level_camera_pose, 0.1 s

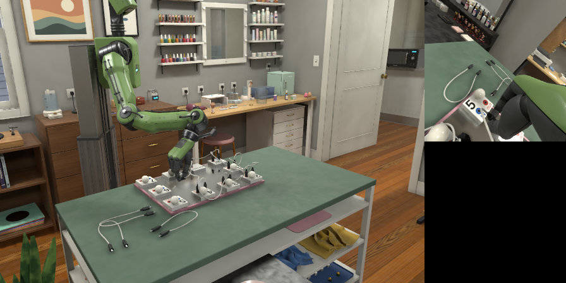R -122 480 1136, -2 100 -4, -67 -5 -74, 0, tips 15 36 124, 16 58 126, 7 45 63, -10 43 56. Base. Camera 1415, -1 29 96, 100 2 0
R469620534498600496433495426000t500500500i500500500m500500500r500500500 B500500500

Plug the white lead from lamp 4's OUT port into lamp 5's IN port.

R469617530507598484433493426000t501511496i502490497r500499501
